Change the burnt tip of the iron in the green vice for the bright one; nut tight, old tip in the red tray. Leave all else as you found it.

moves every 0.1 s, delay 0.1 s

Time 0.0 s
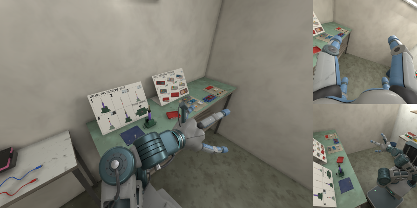C535 R547583330578526557546537419160t500407658i593500658m500593658r407500658e484602243

hold
R500497500
R500490500e500490500
R500482500e500482500
R500476500e500477500
R500476500e499477501
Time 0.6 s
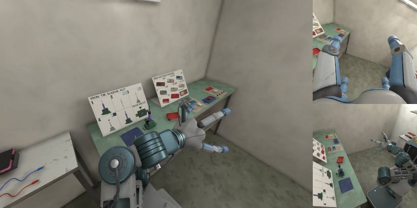C535 R547583330578526557546537419160t500407658i593500658m500593658r407500658e484603243

R500477500e499478501
R500481500e500481500
R500489500e502487498
hold
hold
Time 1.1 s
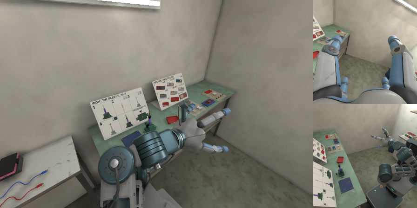C535 R547584330578526557546537419160t500407658i593500658m500593658r407500658e484602243

hold
hold
hold
Re494502501
Re485505503
Re482507504
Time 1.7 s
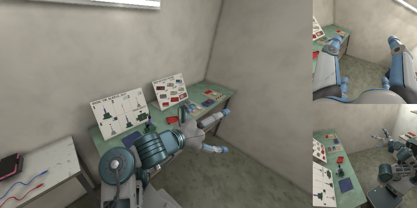C535 R547583330578526557546537419160t500407658i593500658m500593658r407500658e483602243

hold
hold
hold
B501500498
B505500488
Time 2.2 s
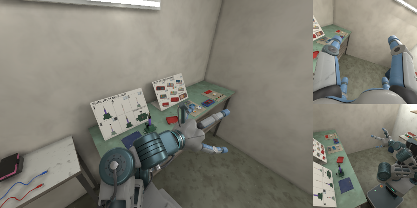C535 R547584330578526557546537419160t500407658i593500658m500593658r407500658e479604244

B513500470
B520499453
R499500502 B523499445
B522499449
B517499461
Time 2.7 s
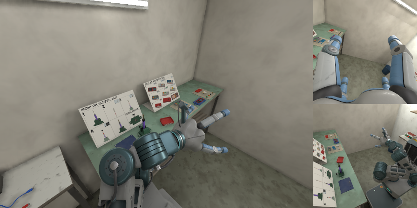C535 R547584330578526557546537419160t500407658i593500658m500593658r407500658e479605244

B509500478
hold
hold
hold
hold
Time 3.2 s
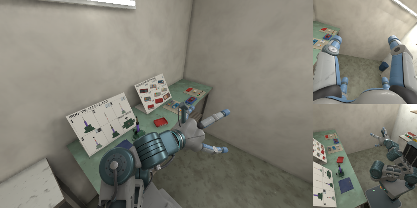C535 R547584330578526557546537419160t500407658i593500658m500593658r407500658e479605245

hold
hold
R500500501
R498499504499498500500
R496497510497496500500
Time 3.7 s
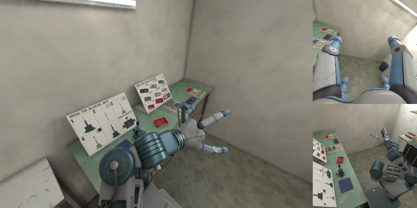C535 R547584330578526557546537419160t500407658i593500658m500593658r407500658e479604244

R493494518496494500500
R490492525494492500500e503482508
R485491532492489501500e503479510
R481491537491486501500e507475514
R478491543489484500500e510472517
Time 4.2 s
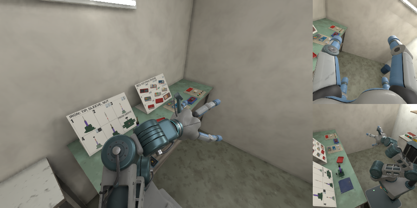C535 R541580342569534564558529424160t500407658i593500658m500593658r407500658e482593250

R474492547488482500500e511470521
R468493551486480500500e511466526
R464495552485478499500e512466530
R460499553484476499500e512467535
R457502553483475499500e511468539
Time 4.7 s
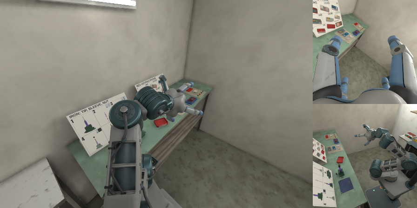C535 R526577366547549573579513440160t500407658i593500658m500593658r407500658e485578261

R455506551481475499500e510468544
R453510548481474498500e510471548
R452514544480473498500e509475550
R453518540480474498500
R454521535480474497500
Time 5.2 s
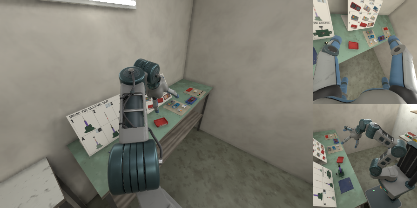C535 R499583394514576563599494484160t500407658i593500658m500593658r407500658e489560291

R457524529481474497500
R461525524481475497500
R466526519482477497500
R469526515482478497500
R473526512484479497500
